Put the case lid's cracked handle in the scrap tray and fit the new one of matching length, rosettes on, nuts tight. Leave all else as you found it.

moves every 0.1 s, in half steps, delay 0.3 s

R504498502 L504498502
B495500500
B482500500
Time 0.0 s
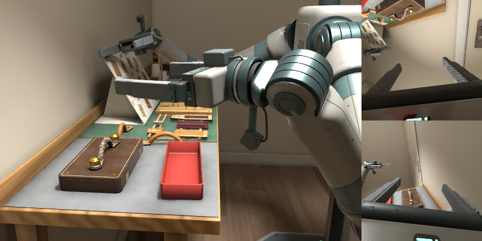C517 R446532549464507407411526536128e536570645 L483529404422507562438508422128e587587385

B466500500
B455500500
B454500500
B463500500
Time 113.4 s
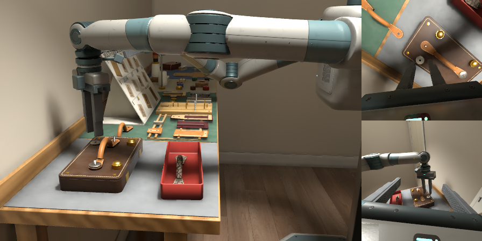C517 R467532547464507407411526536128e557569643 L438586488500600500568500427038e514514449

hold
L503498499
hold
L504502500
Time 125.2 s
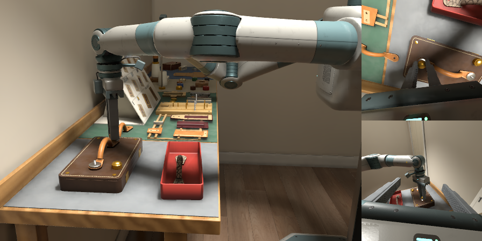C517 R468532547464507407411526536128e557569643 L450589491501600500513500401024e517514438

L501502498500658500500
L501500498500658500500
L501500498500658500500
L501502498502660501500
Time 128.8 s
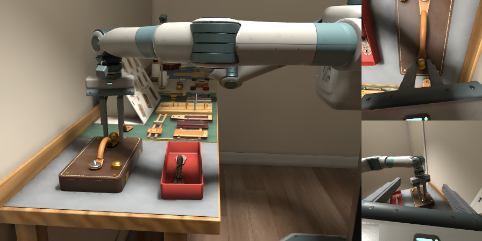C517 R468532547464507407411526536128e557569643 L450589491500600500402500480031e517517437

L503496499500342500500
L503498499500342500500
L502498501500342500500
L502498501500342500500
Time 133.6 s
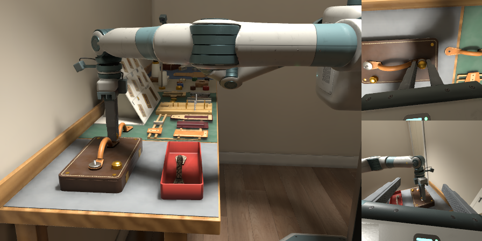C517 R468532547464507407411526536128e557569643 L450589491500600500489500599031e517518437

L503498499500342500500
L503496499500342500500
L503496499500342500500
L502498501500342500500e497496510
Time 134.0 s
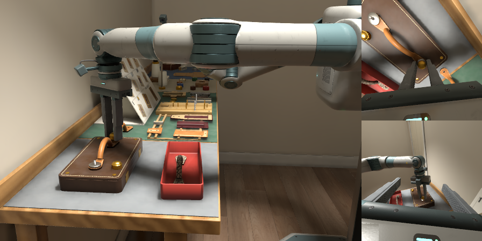C517 R468532547464507407411526536128e557569643 L450589491500600500414500550031e517517437

L502498501500342500500
L502498501500342500500
L503498499500342500500
L503498499500342500500
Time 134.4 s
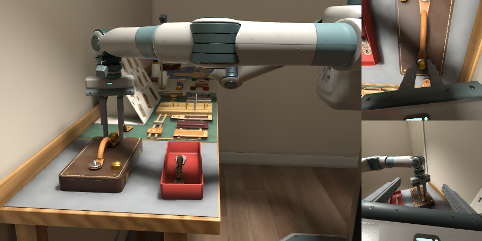C517 R468532547464507407411526536128e557569643 L450589491500600500402500480031e517517437

L503498499500342500500
L503498499500342500500
L503496499500342500500e498494508
L503496499500342500500
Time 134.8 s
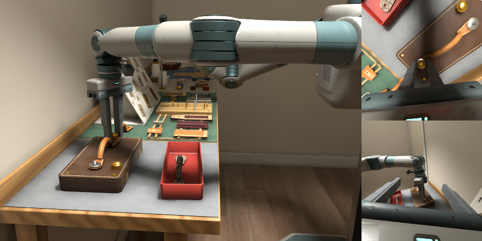C517 R468532547464507407411526536128e558569643 L450589491500600500459501409031e517516437

L503496499500342500500
L502498501500342500500
L503498499498342499500
L503498499498350499500
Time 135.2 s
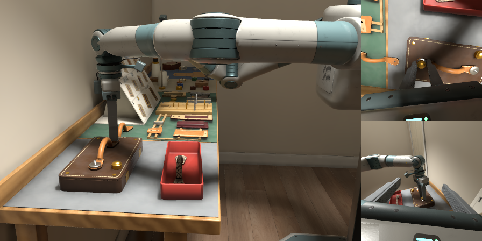C517 R468532547464507407411526536128e557569643 L450589491500600501540501408031e517515437

L503498499500388500500
L503498499500442500481
L503498499500518500500
L503498499500582500500
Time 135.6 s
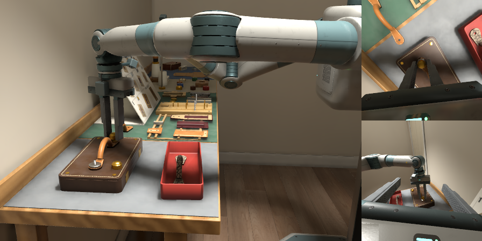C517 R468532547464507407411526536128e557569643 L450589491500600500590500457031e517514437

L503498499500626500500e498506508
L503498499500646500500
L503498499500654500500
L503498499500656500500
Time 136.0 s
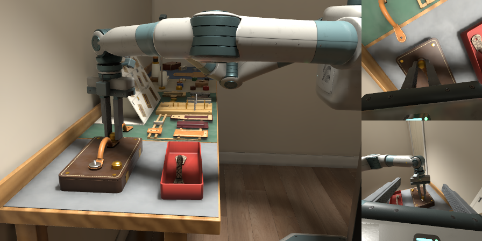C517 R468532547464507407411526536128e557569643 L450589491500600500587500451023e517514437

L503498499500658500500
L503498499500658500500
L503498499500658500500
L503498499500658500500
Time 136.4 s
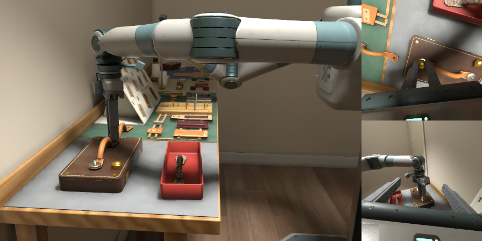C517 R467532547464507407411526536128e557569643 L450589491500600500525500403023e517515437

L504498497500658500500
L504498497500658500500
L504498497502658501500e497504505
L504498497500658500500
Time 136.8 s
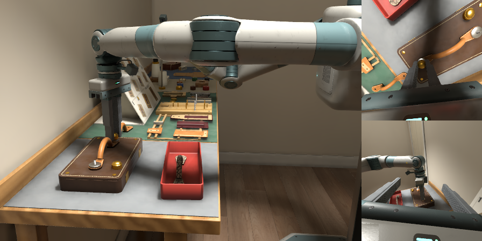C517 R468532547464507407411526536128e557569643 L450589492500600500445500417023e517516438

L502498496500658500500
L502498496500658500500
L502498496500658500500
L502498496500658500500
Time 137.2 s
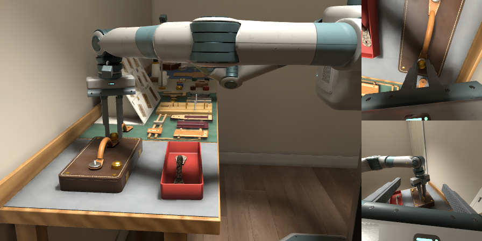C517 R468532547464507407411526536128e557569643 L450589492500600500401500485023e517517437

L502498496500658500500
L501498498499658502500
L501498498499658502500
L501498498501658503500
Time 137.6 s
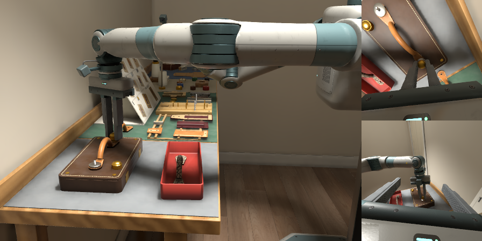C517 R468532547464507407411526536128e557569643 L451589492500600500430500571023e517518437

L501498498502658501500
L501498498500650500500
L501498498500612500500
hold
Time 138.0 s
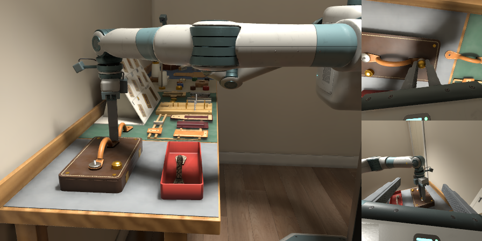C517 R468532547464507407411526536128e557569643 L451589491500600500495500600023e517518437

hold
hold
hold
hold
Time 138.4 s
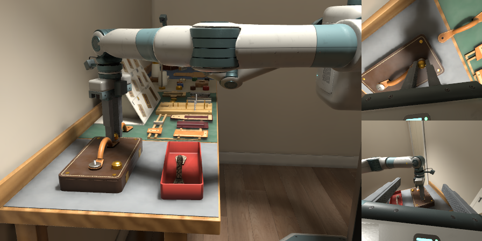C517 R468532547464507407411526536128e557569643 L451589491500600500551500586023e517519437

Re496500495 L501498498500454500510e498494508
L501498498500406500508
L502498501500368500500
L502498501500350500500
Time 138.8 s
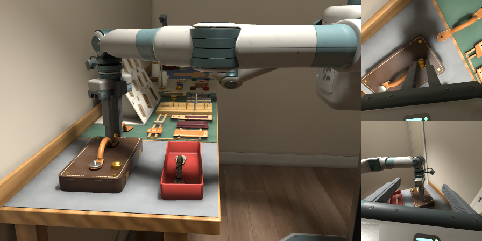C517 R468532547464507407411526536128e557569643 L451589491500600500549500587033e517519437

L504498502500346500500
L502498501500342500500
L503498499500342500500
L503498499500342500500
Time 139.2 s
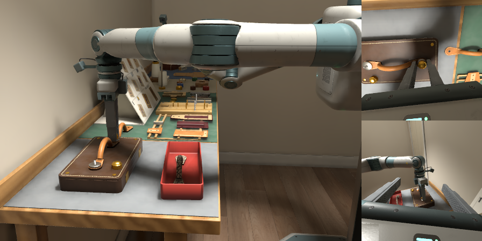C517 R468532547464507407411526536128e557569643 L450589491500600500489500599031e517518437

L503496499500342500500
L503496499500342500500
L502496501500342500500e497496510
L502498501500342500500
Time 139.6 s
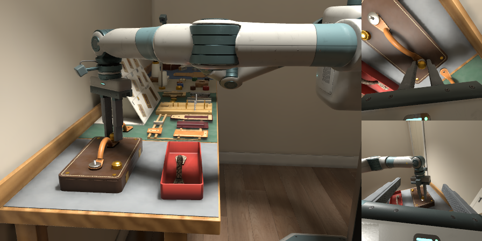C517 R468532547464507407411526536128e557569643 L450589491500600500413500550031e517518437

L502498501500342500500
L503498499500342500500
L503498499500342500500
L503498499500342500500
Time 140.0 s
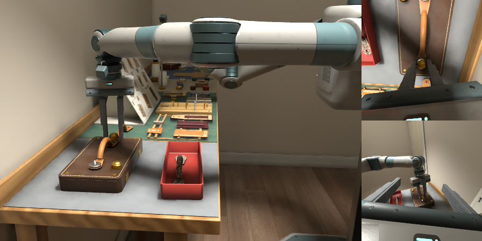C517 R468532547464507407411526536128e557569643 L450589491500600500402500479031e517517437

L503498499500342500500e498494508
L503498499500342500500
L503496499500342500500
L503498499500342500500
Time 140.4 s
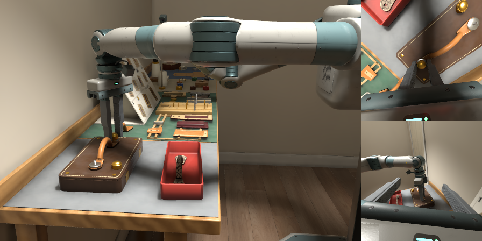C517 R468532547464507407411526536128e558569643 L450589491500600500450501413031e517517437

L503498499500342500500
L503498499500342500500
L503498499500342500500
L503498499500350500500
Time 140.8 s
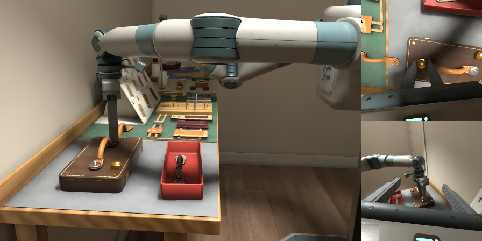C517 R468532547464507407411526536128e557569643 L450589491500600500540500408031e517515437

L503498499500388500500
L502496501500442500481
L502496501500518500500
L502498501500582500500
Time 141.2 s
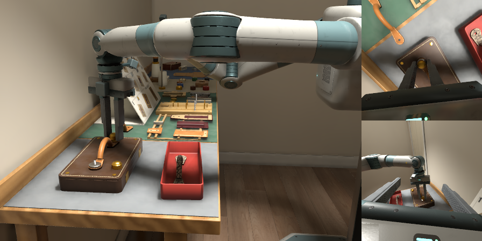C517 R468532547464507407411526536128e557569643 L450589491500600500590500457031e517514437

L502498501500626500500e496504511
L503498499500646500500
L503498499500654500500
L503498499500656500500
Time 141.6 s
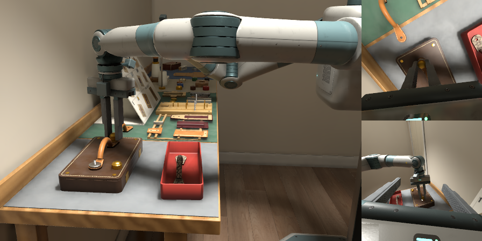C517 R468532547464507407411526536128e557569643 L450589491500600500587500451024e517514437

L503498499500658500500
L503498499500658500500
L503498499499658502500
L503498499499658502500
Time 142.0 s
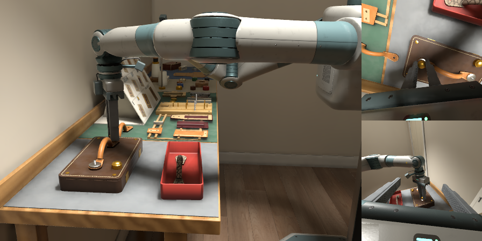C517 R467532547464507407411526536128e557569643 L450589491500600500515500401024e517515437

L503498499499658502500
L504498497500658500500
L504498497500658500500
L502498496500658500500
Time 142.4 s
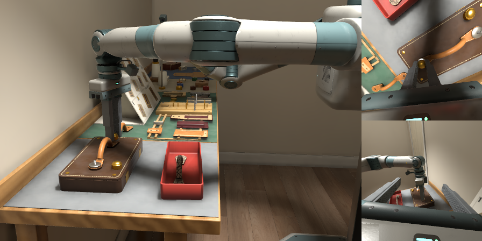C517 R468532547464507407411526536128e557569643 L450589492500600500437500423024e517516437

L502498496500658500500
L502498496499658502500e499500506
L501498498500658500500
L501498498500658500500
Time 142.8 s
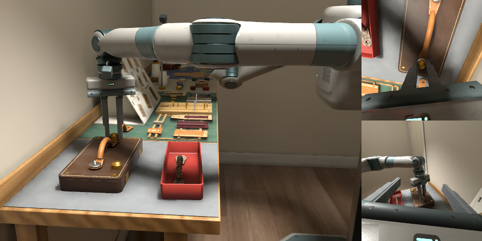C517 R468532547464507407411526536128e557569643 L450589492500600500401500485024e517517437

L501498498502658501500
L501498498502658501500
L501498498502658501500
L501498498501658503500
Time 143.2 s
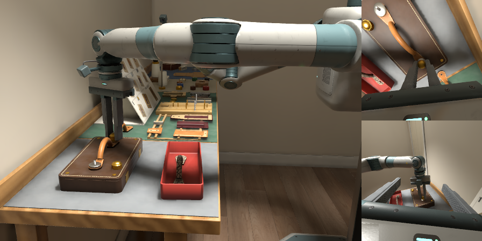C517 R468532547464507407411526536128e557570643 L451589492501600500430500571024e517518437

L501498498501658503500
L501498498502650501500
L501498498502612501500
hold
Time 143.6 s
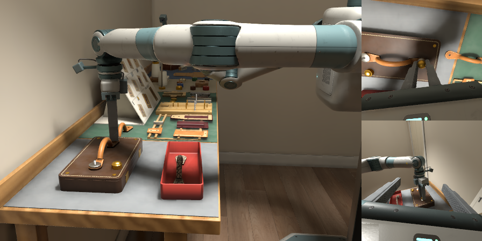C517 R468532547464507407411526536128e557570643 L451589491501600500495500600024e517518437

hold
L500498500500510500500
hold
hold
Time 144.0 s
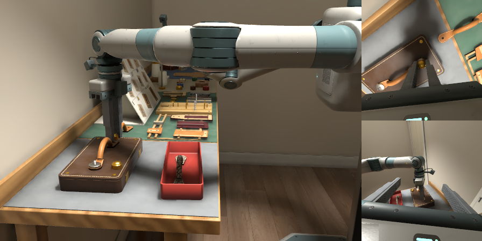C517 R468532547464507407411526536128e557570643 L451589491500600500551500586024e517519437

hold
L501498498500454500510
L501498498500408500507e498494508
L503498499500368500500
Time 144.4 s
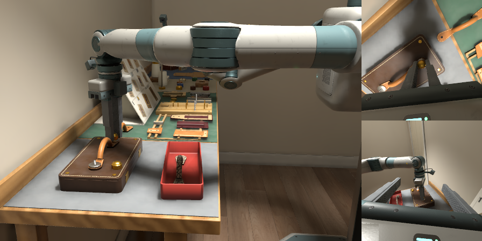C517 R468532547464507407411526536128e557570643 L451589491500600500552500585024e517519437

L504498502500352500500
L504498502500346500500
L502498501500344500500
L502498501500344500500
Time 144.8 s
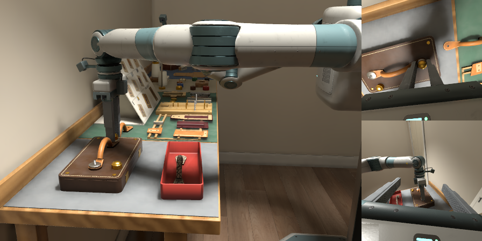C517 R467532547464507407411526536128e557569643 L450589491500600500510500600031e517518437

L503498499500344500500
L503496499500344500500
L503496499500342500500
L503496499500342500500
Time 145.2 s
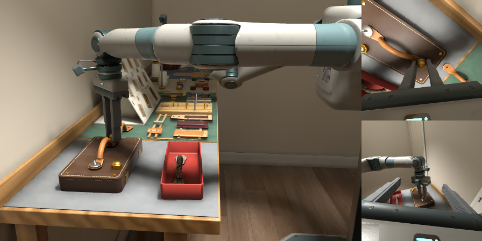C517 R468532547464507407411526536128e557569643 L450590491500600500434500575031e517518437

L503498499500342500500
L503498499500344500500e499494506
L503498499500344500500
L502498501500344500500
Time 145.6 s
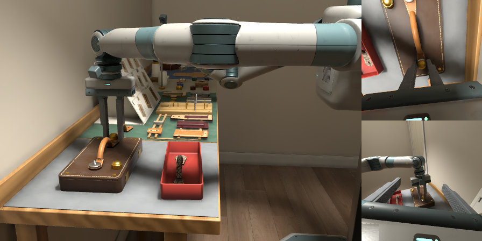C517 R468532547464507407411526536128e557569643 L450589491501600500400501501031e517518437

L502496501500342500500
L502498501500342500500
L503498499500342500500
L503498499500344500500
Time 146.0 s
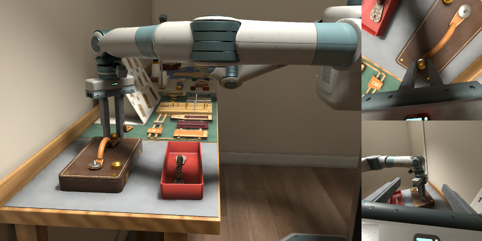C517 R468532547464507407411526536128e557569643 L450589491500600500431501427031e517516437

L503498499500344500500
L503498499500344500500
L503498499498344499500e498492512
L503498499498344499500
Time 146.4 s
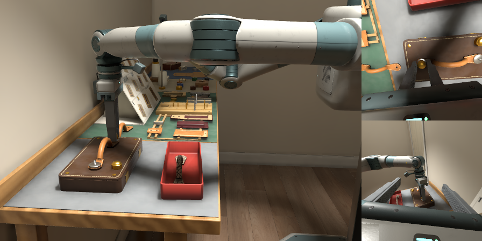C517 R468532547464507407411526536128e557569643 L450589491500600501518501402031e517516437

L502496501500342500500
L503498499500342500500
L503496499500342500500
L503498499500344500500
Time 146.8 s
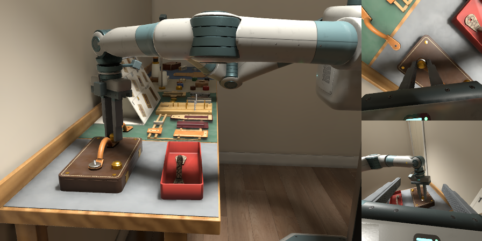C517 R468532547464507407411526536128e557569643 L450589491500600500585500447031e517514438

L503498499500352500500
L502498501500390500500
L502498501500442500481
L502498501500516500500
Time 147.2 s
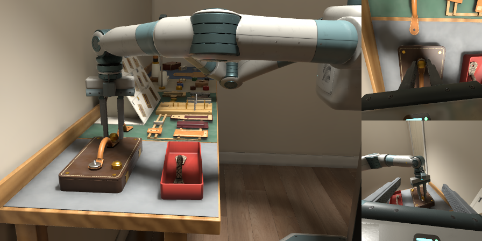C517 R468532547464507407411526536128e557569643 L450589491500600500599500516031e517513437

L503498499500582500500
L503498499500626500500
L503498499500648500500
L503498499500654500500
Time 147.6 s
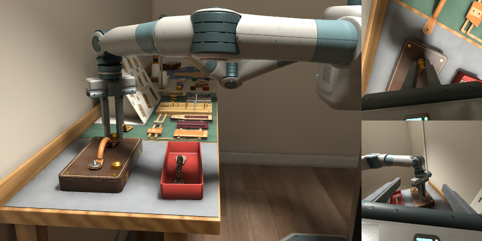C517 R468532547464507407411526536128e557569643 L450589491500600500593500536024e517513438

L503498499500656500500
L503498499500658500500e498506508
L503498499500658500500
L503498499500658500500
